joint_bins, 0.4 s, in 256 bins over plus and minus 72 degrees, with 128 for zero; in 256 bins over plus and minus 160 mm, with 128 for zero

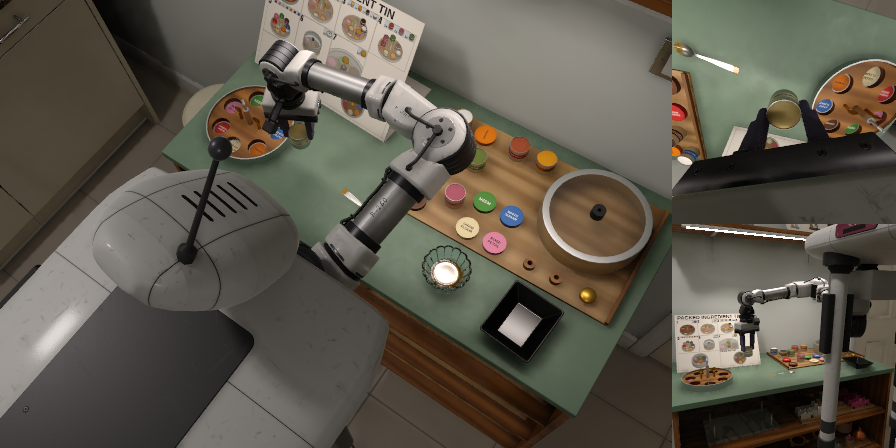R joints 18 109 -92 113 -73 82 68, 588 281 145, 0 -1 -100, -43 90 -1, 43. Torso joints 638. Base. Camera 45 -337 1312, 31 32 -89, 58 -81 -9

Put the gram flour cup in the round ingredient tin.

101 127 123 112 128 128 138 71 128 128 128 128
